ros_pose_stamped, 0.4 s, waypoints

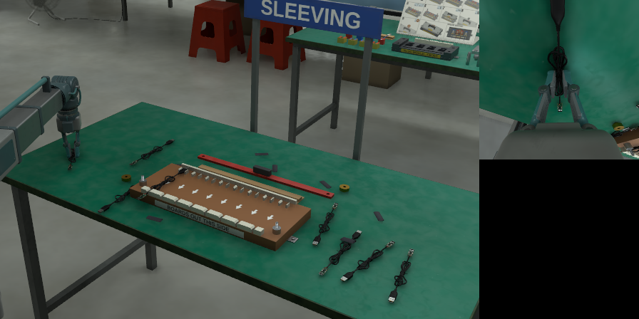R 427 651 16, 0 1 -100, 96 -27 0, 13. Base. Camera 186 -1218 903, 37 81 -45, 91 -41 1
pose: {position: {x: 0.4275, y: 0.6511, z: 0.0161}, orientation: {x: -0.796, y: -0.605, z: -0.002, w: 0.001}}
gripper: {position: 0.0127}
base: {forward: 0.0000, left: 0.0000, turn_left: 0.000}

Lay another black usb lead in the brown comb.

pose: {position: {x: 0.4329, y: 0.6414, z: 0.0469}, orientation: {x: -0.801, y: -0.598, z: -0.002, w: 0.002}}
gripper: {position: 0.0000}
